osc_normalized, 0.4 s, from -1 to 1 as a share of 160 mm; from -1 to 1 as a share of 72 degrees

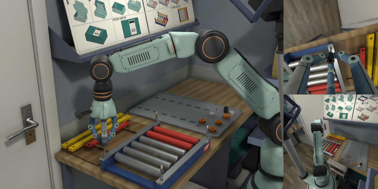R 496 275 971, 0 2 -100, 56 -83 -1, 15, tips 0 -15 147, 14 8 146, -14 8 146. Base. Camera -49 1118 1527, 40 -84 -37, -90 -43 -1

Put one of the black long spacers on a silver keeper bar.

[0.000, 0.000, -0.152, 0.000, 0.000, 0.000, 0.99, 0.000, 0.000, 0.000, 0.000, 0.000, 0.000, 0.000, 0.000, 0.000, 0.000, 0.000, 0.000]
